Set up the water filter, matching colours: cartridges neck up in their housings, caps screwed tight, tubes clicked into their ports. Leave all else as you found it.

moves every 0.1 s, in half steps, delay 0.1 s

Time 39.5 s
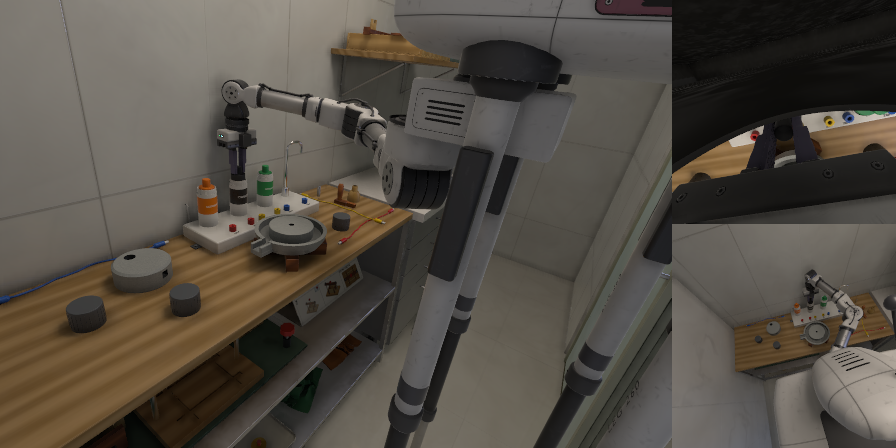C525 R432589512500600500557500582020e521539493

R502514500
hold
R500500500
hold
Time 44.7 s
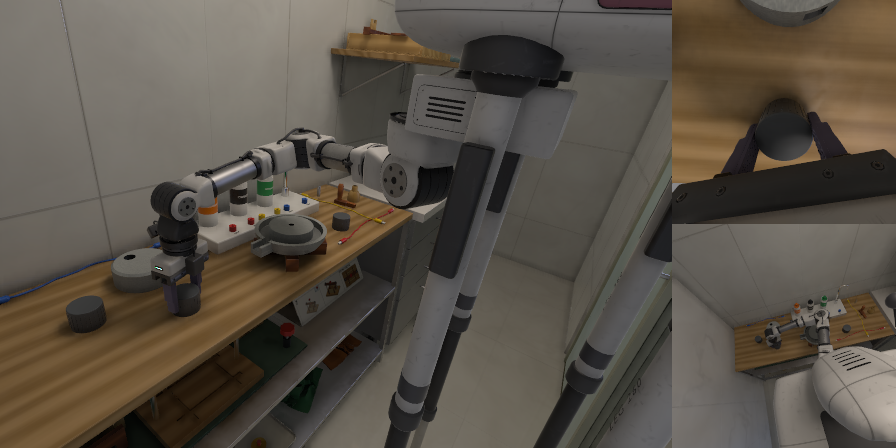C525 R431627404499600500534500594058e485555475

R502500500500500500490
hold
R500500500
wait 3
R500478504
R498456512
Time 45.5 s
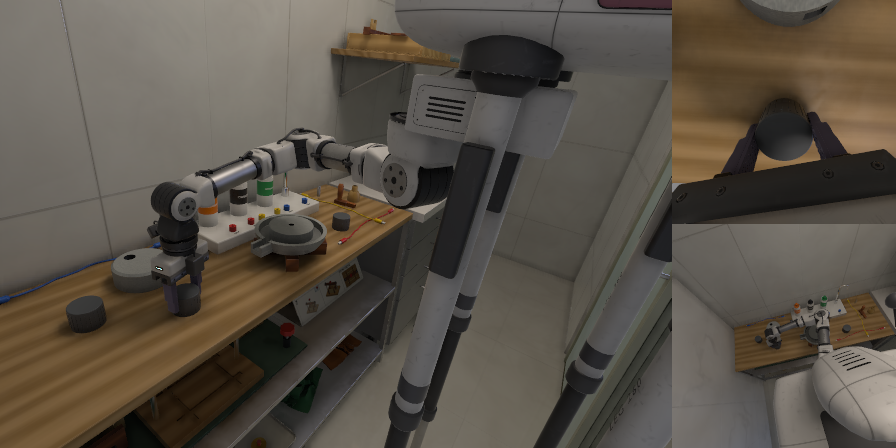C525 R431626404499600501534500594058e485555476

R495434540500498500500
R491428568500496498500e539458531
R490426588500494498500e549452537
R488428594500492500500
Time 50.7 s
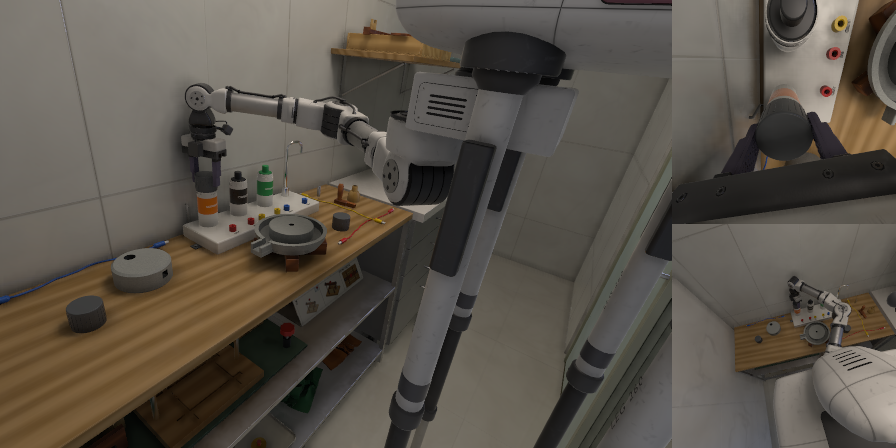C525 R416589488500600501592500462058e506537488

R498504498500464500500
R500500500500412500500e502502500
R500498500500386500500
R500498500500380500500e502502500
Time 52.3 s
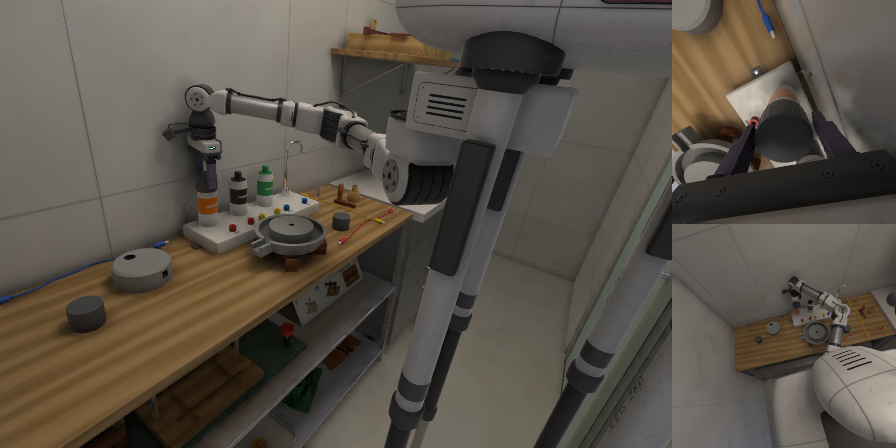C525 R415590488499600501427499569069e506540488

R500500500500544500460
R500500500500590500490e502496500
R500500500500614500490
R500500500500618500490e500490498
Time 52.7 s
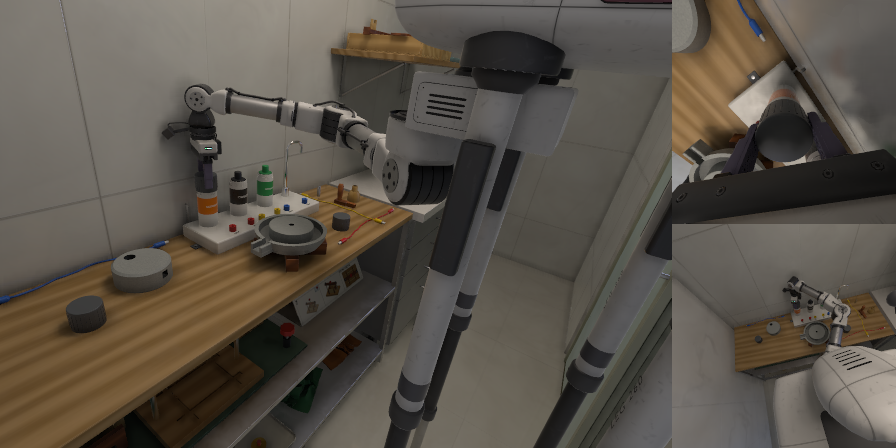C525 R415590488500600501465499594058e506539488

R500500498498618500500
R500500498500618500500
R500500498500618500500e500494500
R500500498500618500500
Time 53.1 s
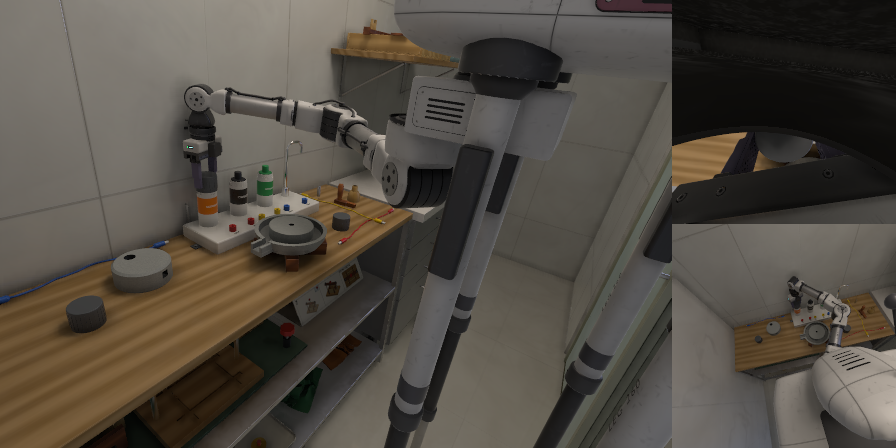C525 R415590488500600501536499593058e506539488

R500500498500618500500
R500500496500614500500e504496500
R500500496500588500500
R500500496500558500500
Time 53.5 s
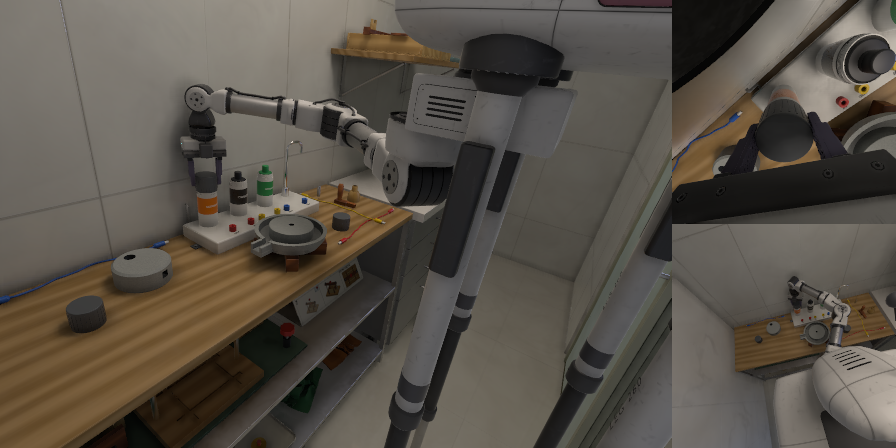C525 R415590489500600501594500534058e506537488

R498500496500542500500
R498500496500540500500
R498500496500538502500e500494500
R498500496500542500500
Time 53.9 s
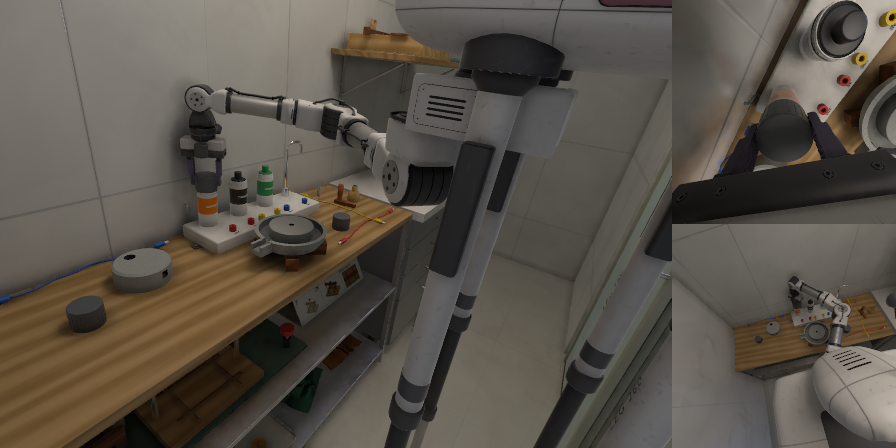C525 R415590489500600501600500509058e506538488

R498500496500568500500
R498500496500590502500e498494500
R498500496500568500500
R498500496500530500500
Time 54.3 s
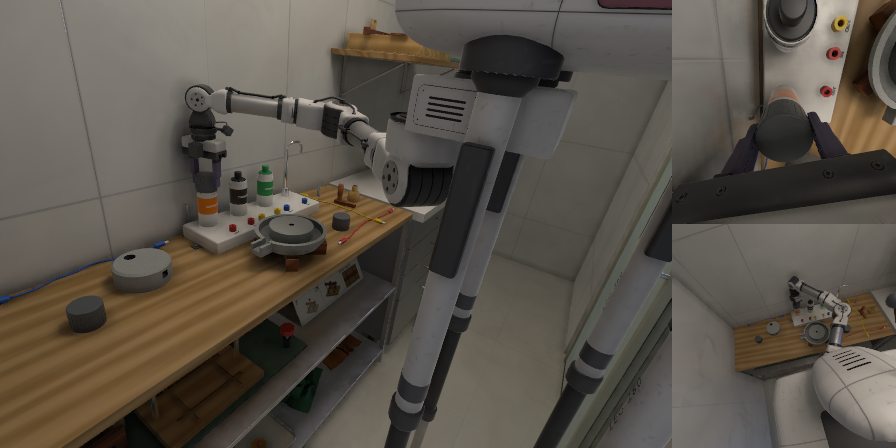C525 R416590489500600500592500461058e506537488

hold
hold
R500500500500500500500
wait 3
R498500498500500500510
R498500496500494500500
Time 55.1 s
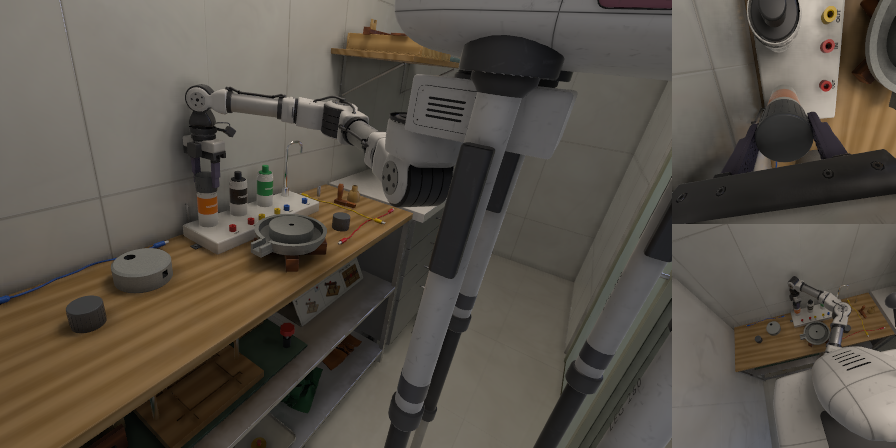C525 R416590489500600500589500455058e506536488

R498500496500456500500
R498500498500412500500e502504500
R500500500500386500500
R500500502500380500500e500502500
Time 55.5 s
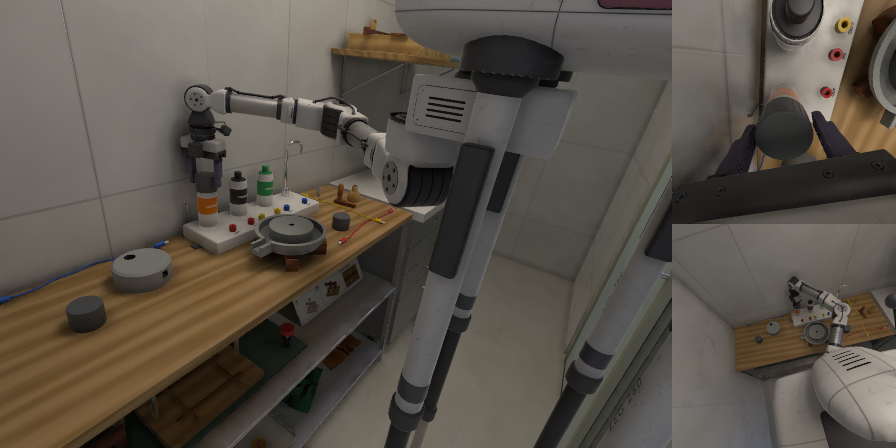C525 R415590488500600500600500493068e506537488

R500502500500380500500
R500500500500380500500e500502500
R500500500500380500500
R500498502500380500500e500502500
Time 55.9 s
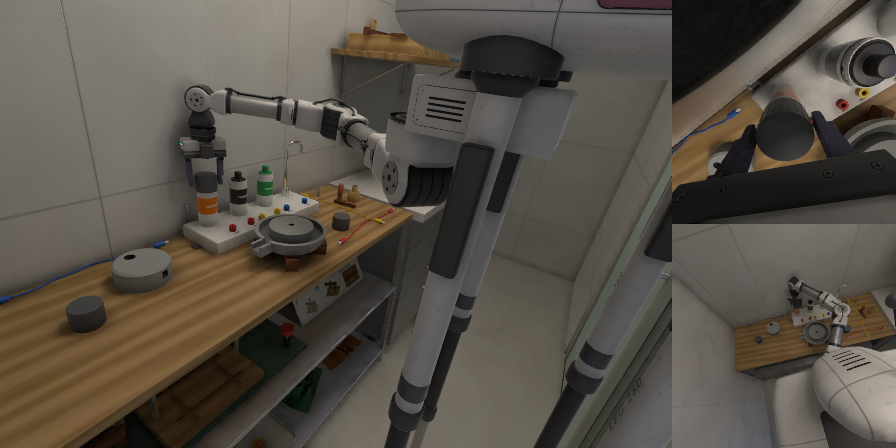C525 R415590488500600500579500561068e506538488

R500500500500382500500
R500500500500382500500e500502500
R500500500500380500500
R500500500500380500500e500500500
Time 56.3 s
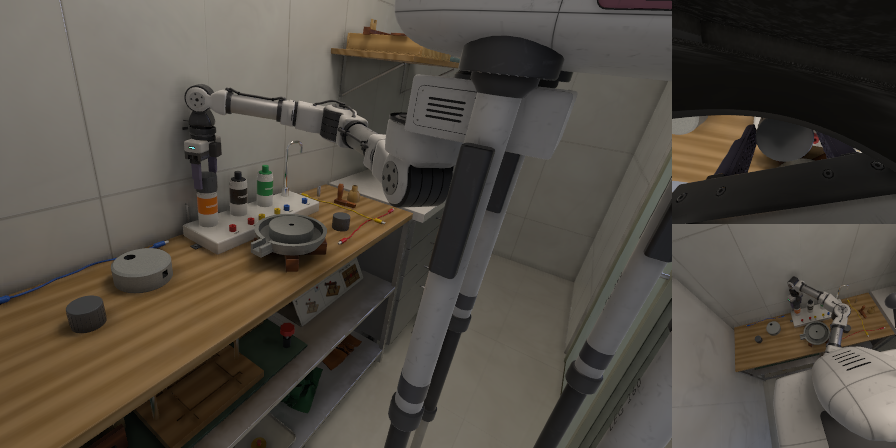C525 R415590488500600500498500600068e506539488

R500502500500380500500
R500500500500388500460
R500500500500428500460e500502500
R500500500500480500460
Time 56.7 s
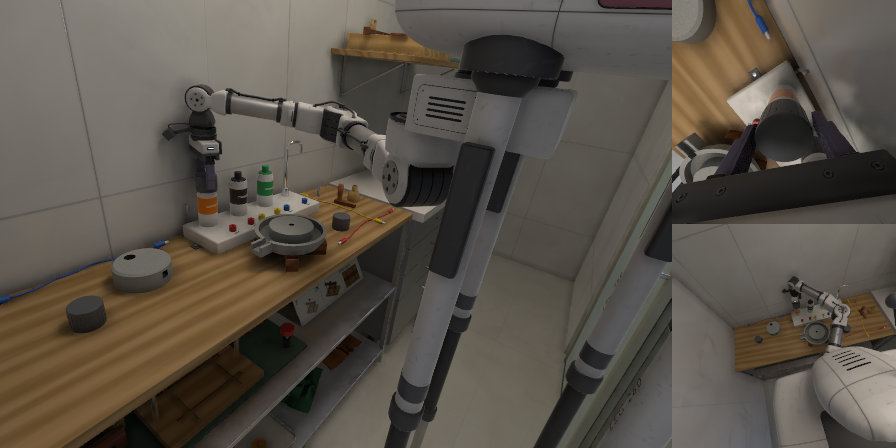C525 R415590488500600500427500569068e506540488

R500500500500544500500
R500500500500590500500e500496500
R500500500500614500500
R500500500500618500500e502494500
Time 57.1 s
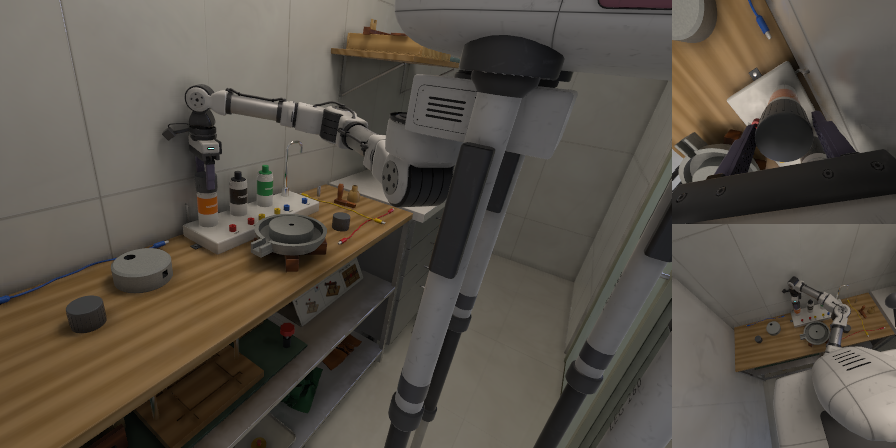C525 R415590488500600500456500590068e506539488

R500502500500618500460
R500502500500618500490e502496500
R500502498500618500490
R500502498500612500490e502494500
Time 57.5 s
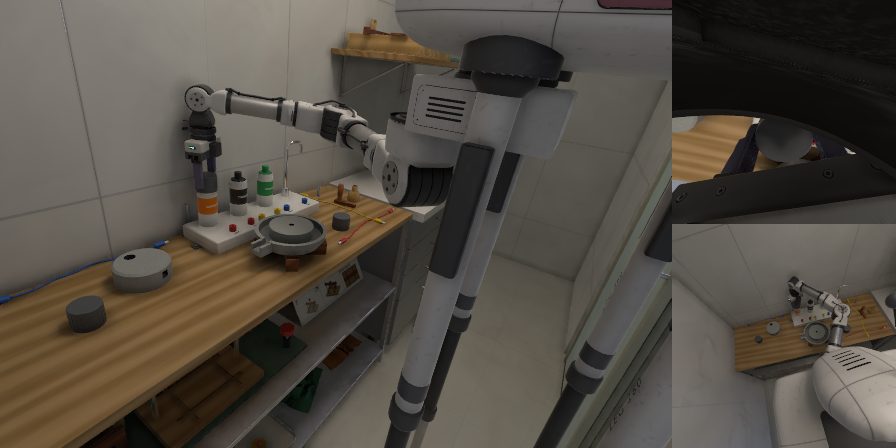C525 R415590488500600501536500593058e506539488

R500502498500588500500
R500502498500560500500
R500502498500542500500
R500502498500538500500e502496500
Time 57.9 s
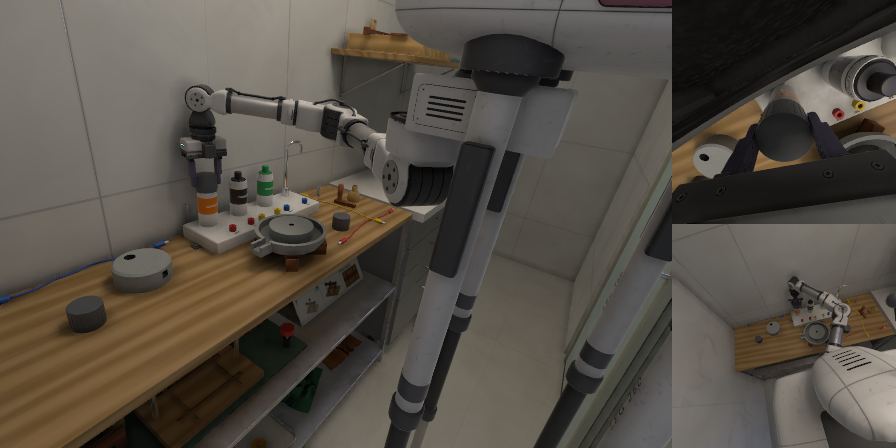C525 R415590489500600501578500563058e506538488

R500502498500538500500
R500502498500544500500
R500502498500570500500e502498500
R500502498500598500500
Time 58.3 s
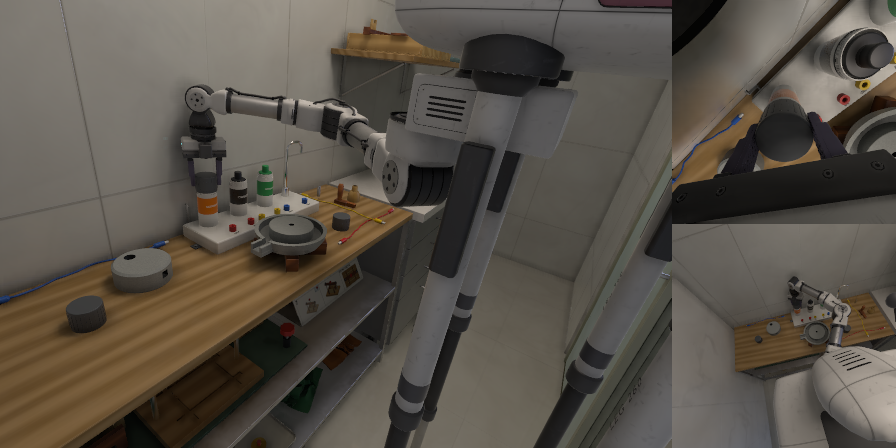C525 R415590489500600501594500534058e506538488

R498502496500614500500e498492498
R498502496500610500511
R498502498500574500500
R498502498500526500500
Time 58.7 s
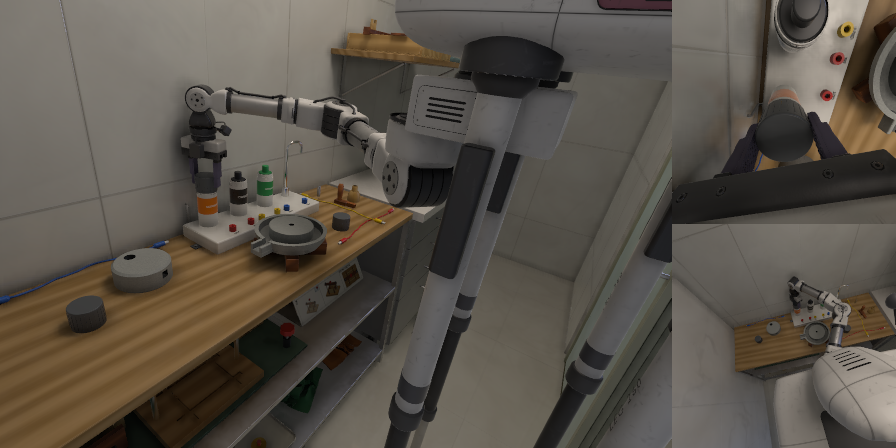C525 R416590489500600501592500461058e506537488

R498502498500462500500e502498500
R498502498500412500500
R500500500500386500500
R500500500500380500500e498504500
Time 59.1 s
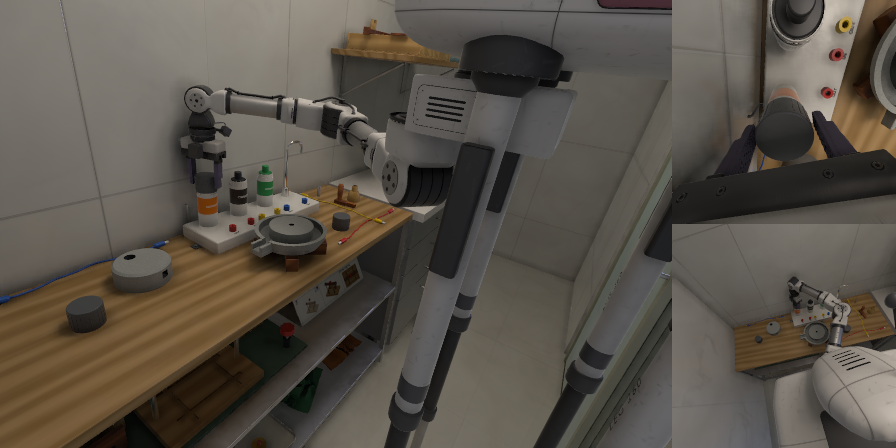C525 R415590488500600501600500493069e506538488

R500498500500380500500
R500498500500380500500e500500500
R500500500500380500500
R500500500500380500500e500502500
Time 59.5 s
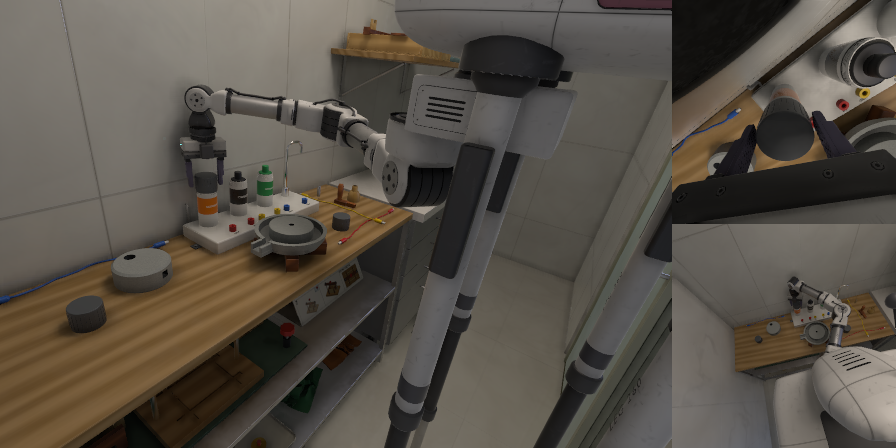C525 R415590488500600501572500569069e506539488

R500500500500380500500
R500500500500380500500e500502500
R500500500500380500500
R500500500500380500500e500502500
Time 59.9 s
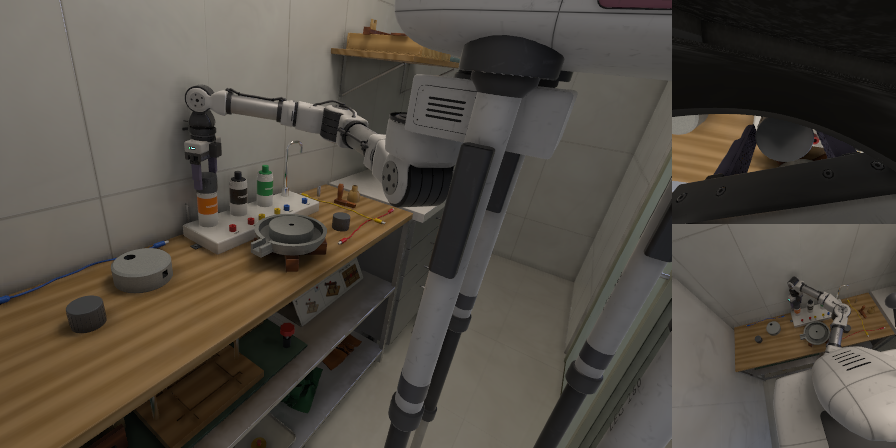C525 R415590488500600500497500600069e506539488

R500502500500382500500
R500500500500390500460e502502500
R500500500500428500460
R500500500502480500460
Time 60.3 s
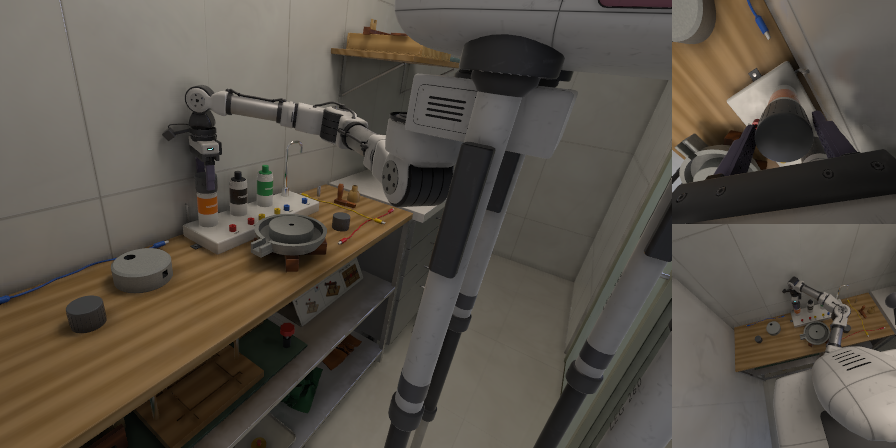C525 R415590488500600500427500569069e506540488

R500500500500544500460
R500500500500590500490e500494500
R500502500500614500490
R500502500500618500490e502494500
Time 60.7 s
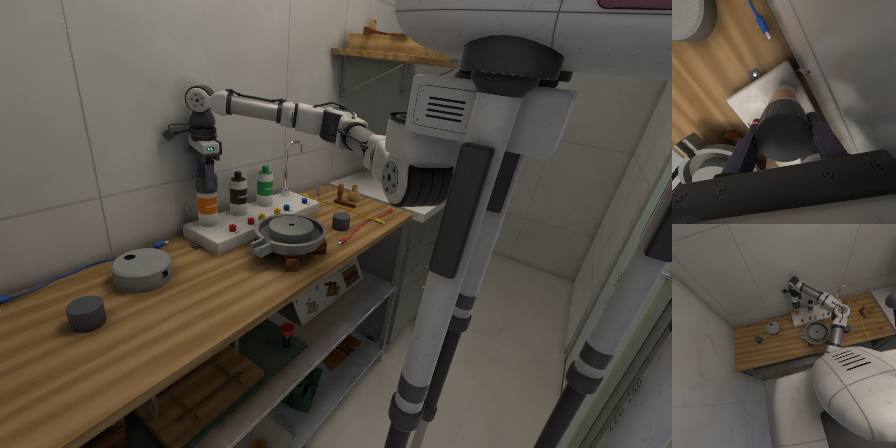C525 R415590488500600500447500585058e506540488

R500502500500618500500
R500502500500618500500e502494500
R500500498500618500500
R500500498500618500500e502496500
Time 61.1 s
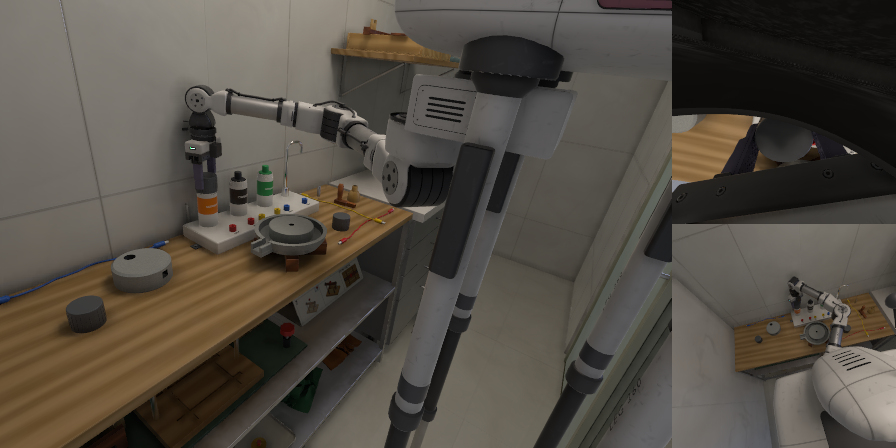C525 R415590488499600500536500593058e506539488

R500500498500618500500
R500500498500618500500e502492500
R500500498500618500500
R500500498500618500500e498490498
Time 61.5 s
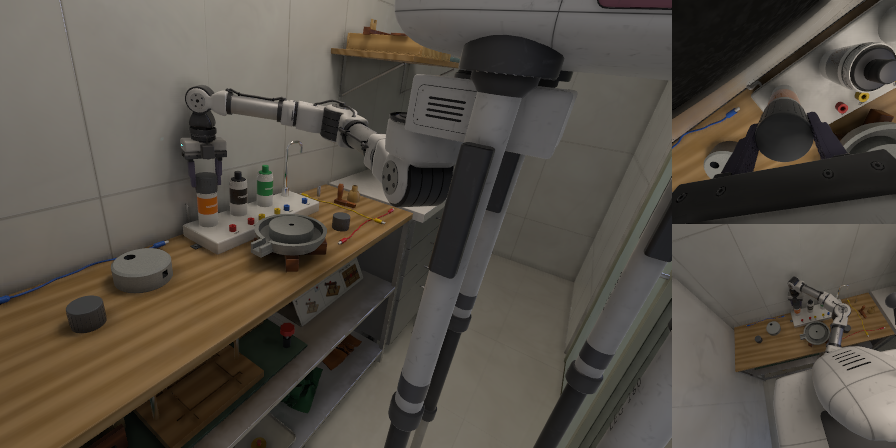C525 R415590489500600501588500547058e506539488

R500500498500618500500
R498500498500612500500e498492498
R498500498500574500500
hold
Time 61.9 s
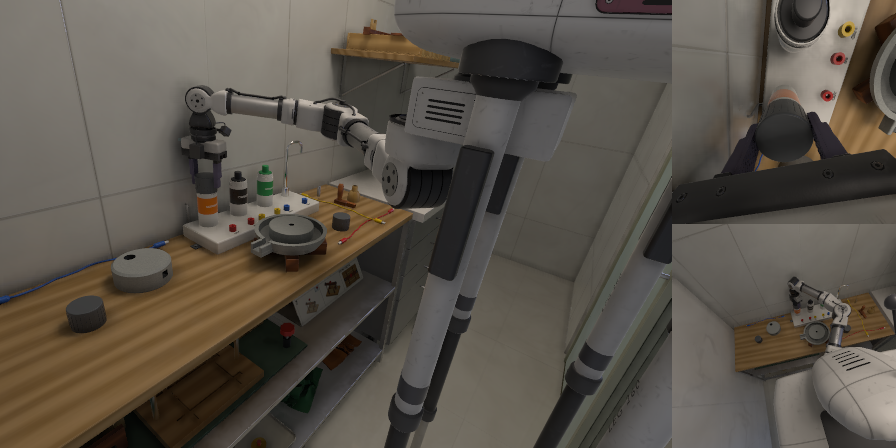C525 R416590489500600501595500468058e506537488

hold
hold
R500500500500500500500
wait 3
R498500498500502500511
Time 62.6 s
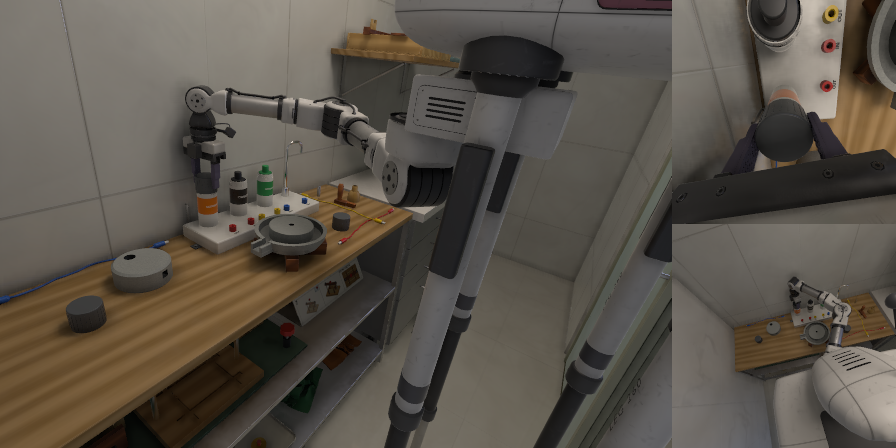C525 R416590489500600501590501456058e506537488

R498500498500496500500
R498500498500456500500
R498500498500410500500e498504500
R498500498500384500500
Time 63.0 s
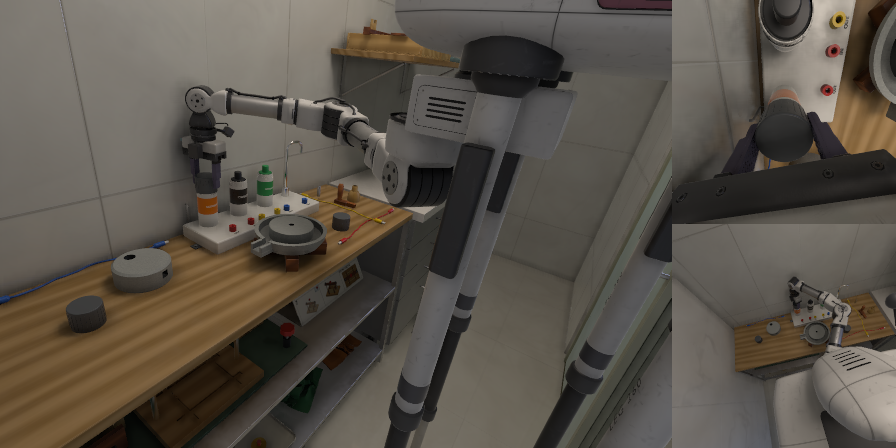C525 R415590488500600501596501473065e506537488

R500500500500380500500e500502500
R500502500500380500500
R500500500500380500500e500502500
R500500500500380500500
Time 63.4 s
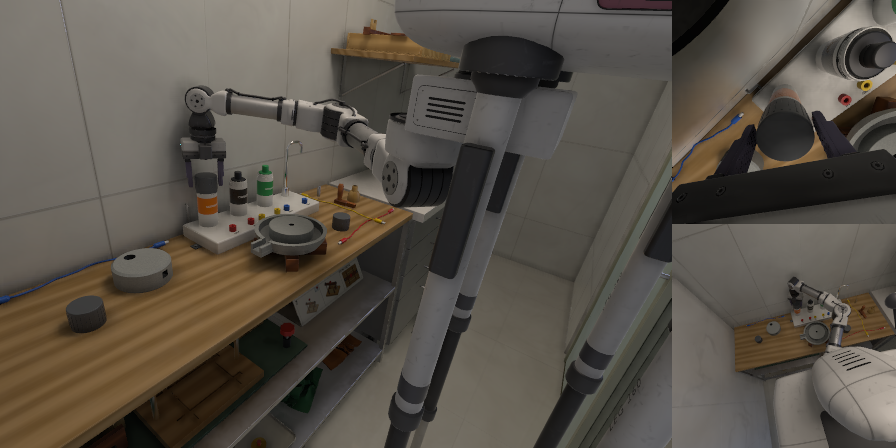C525 R415591488499600501585500553069e506538488

R500498500500382500500e500502500
R500500500500382500500
R500500500500380500500e500502500
R500502500500380500500
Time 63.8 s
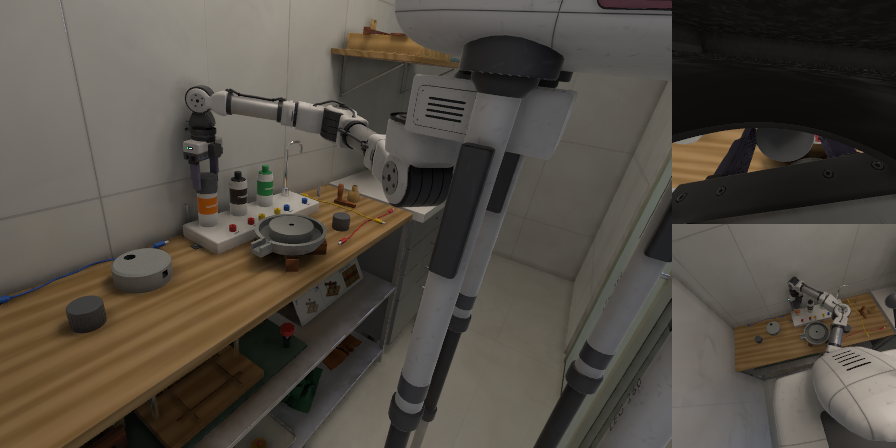C525 R415590488499600500508500600069e506540488

R500500500502380500500e500502500
R500502500502380500500
R500500500500388500460e502500500
R500500500500428500460
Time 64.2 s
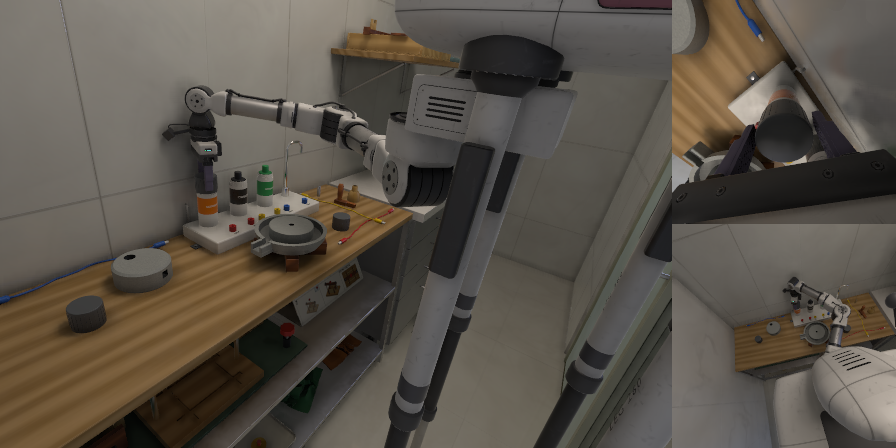C525 R415591488499600501440499580069e506540489

R500498500500480500460
R500500500500544500500
R500500500500590500490e502498500
R500500500500614500490
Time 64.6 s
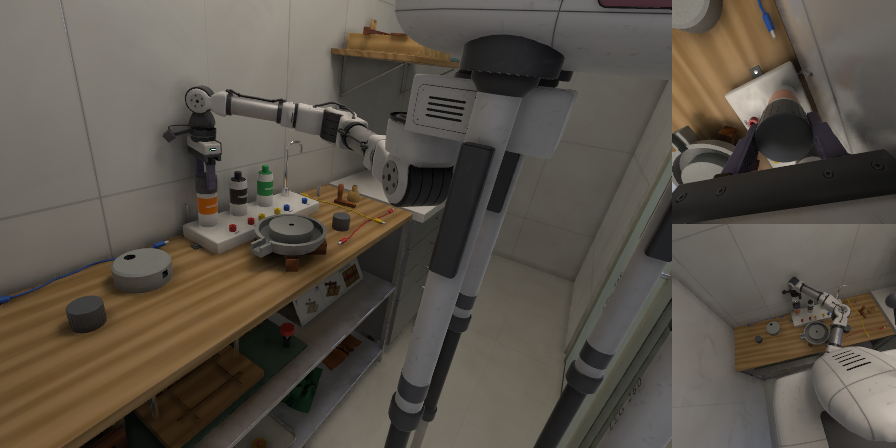C525 R415591488499600501447499585058e506540489

R500500500500612500490e502494500
R500500500500588500500
R500500500500560500500
R500500498500544500500
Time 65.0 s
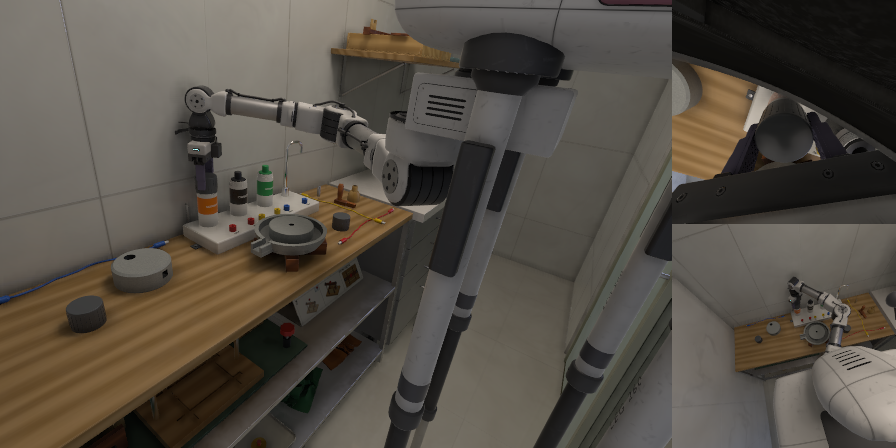C525 R415591488500600501506499600058e506540488

R500500498500540500500e502496500
R500500498500538500500
R500500498500544500500
R500500498500570500500e502498500
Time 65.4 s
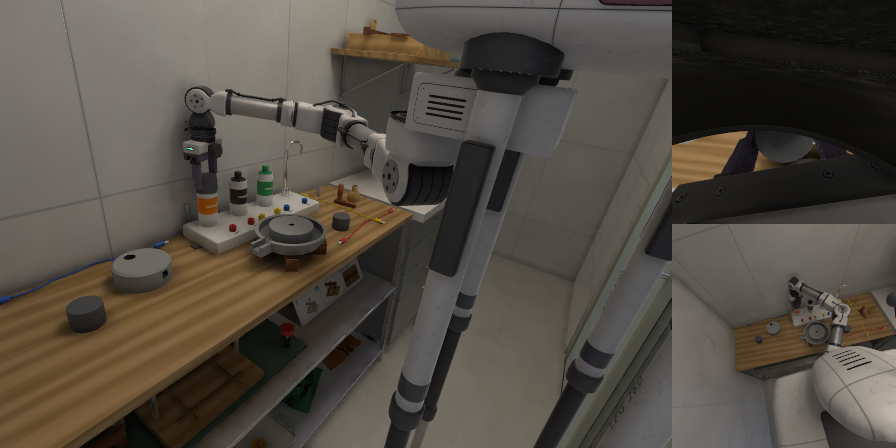C525 R415591488500600501535499594058e506539488

R500500498500598500500
R500500498500612500500e498492498
R500500498500616500500
R500500498500618500500e504494500
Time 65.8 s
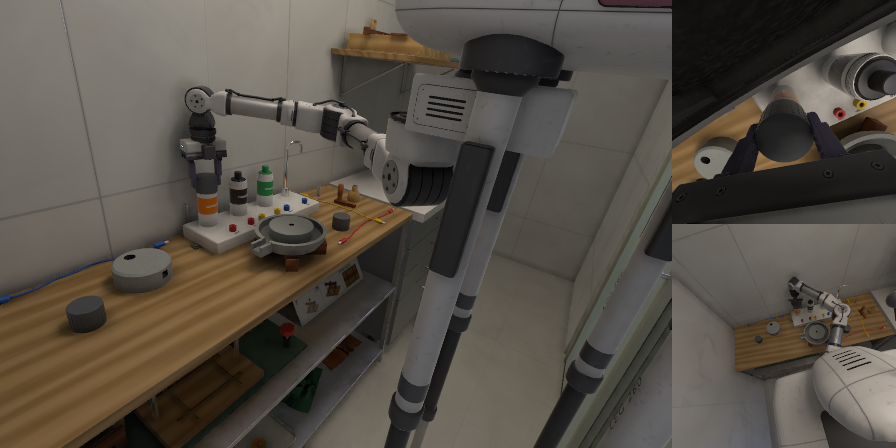C525 R415591489500600501588500547058e506539488

R500500496500618500500
R500500496500618500500e502494500
R498500496500612500511
R498500496500574500500e498492498
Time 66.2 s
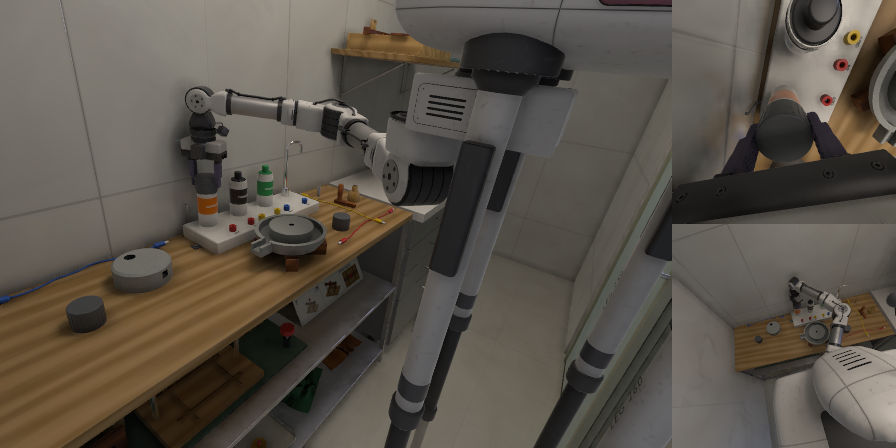C525 R416591489500600501595500468058e506538488

R498500498500532502500
hold
R498500498
R500500500500500500500
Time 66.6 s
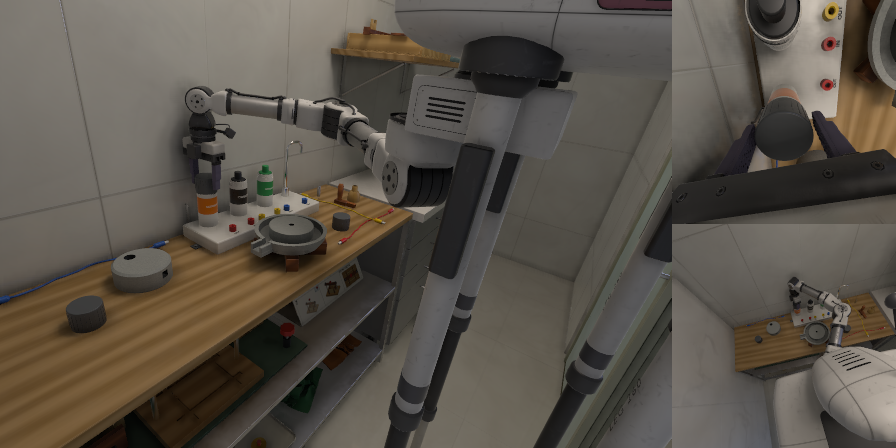C525 R415591488499600501589501455069e506537488

R500500500500494500500
R500500500500456500500
R500500500500412500500e498504500
R500500500500386500500
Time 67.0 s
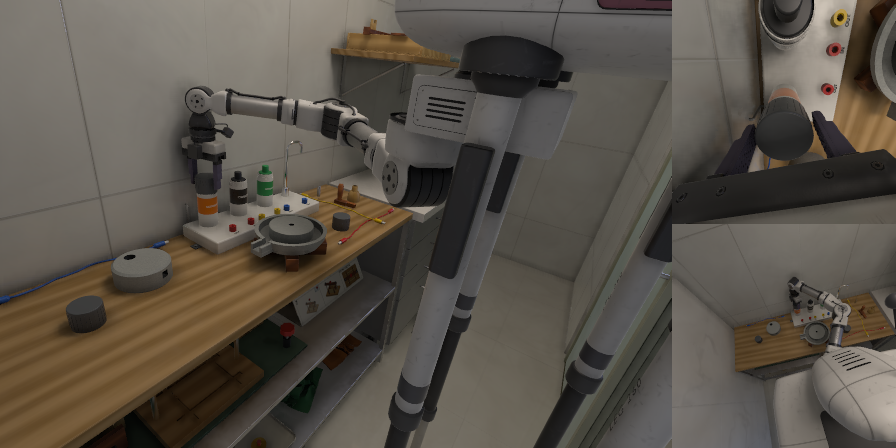C525 R415591488499600500598501483069e506538488

R500500500500380500500e500502500
R500500500500380500500
R500500500502380500500e498500500
R500500500500380500500
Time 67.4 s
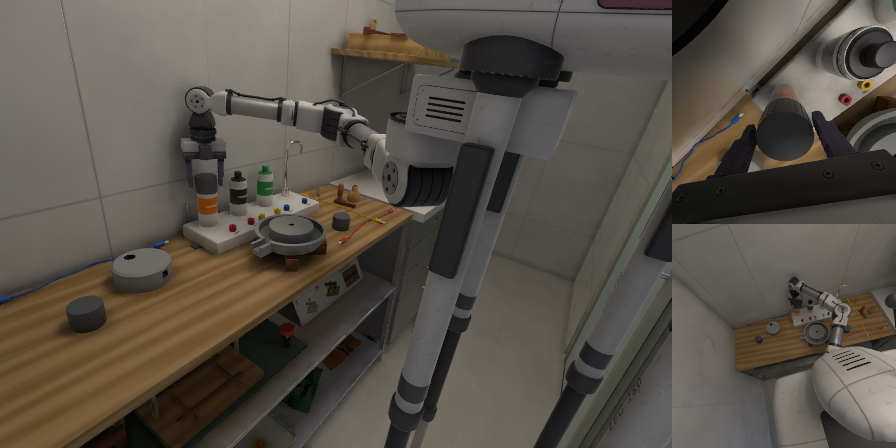C525 R415591488499600500579500561069e506539488

R500500500500380500500e500502500
R500500500500380500500
R500500500502380500500e502498500
R500500500500380500500
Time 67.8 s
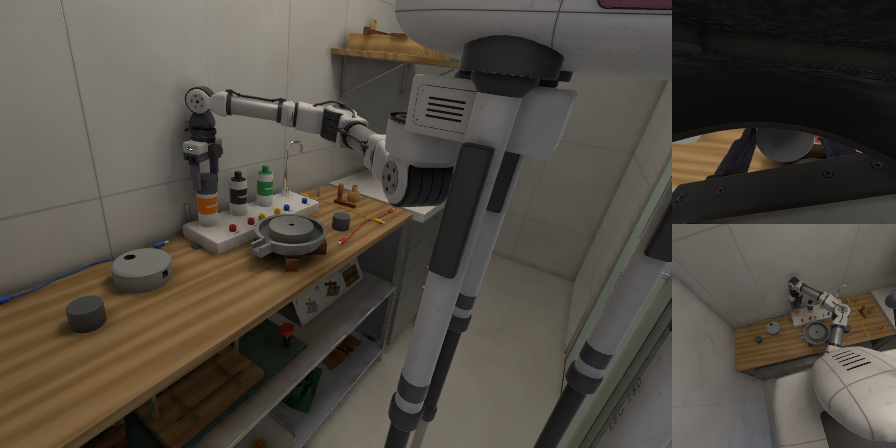C525 R415591488499600500508500600069e506540488

R500500500500380500500
R500502500500382500500e498504500
R500500500500390500460
R500498500500428500460
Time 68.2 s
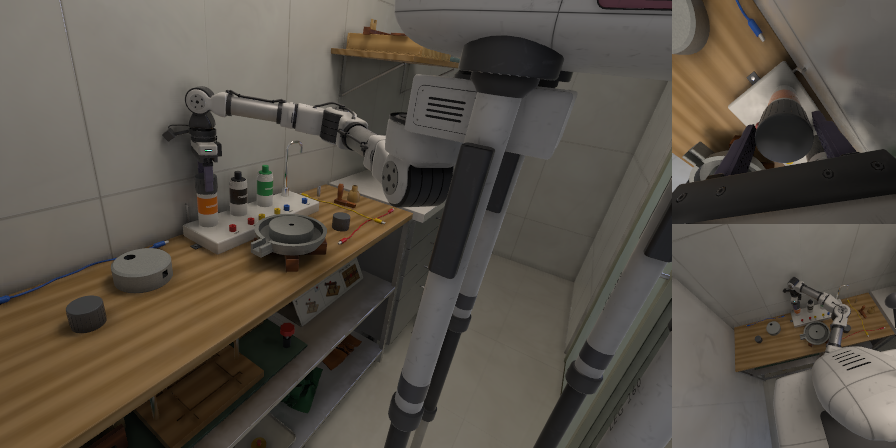C525 R415591488500600500433500574069e506540488

R500500500500480500460
R500502500502542500500e500494500
R500500500500590500460
R500500500500614500490e502494500
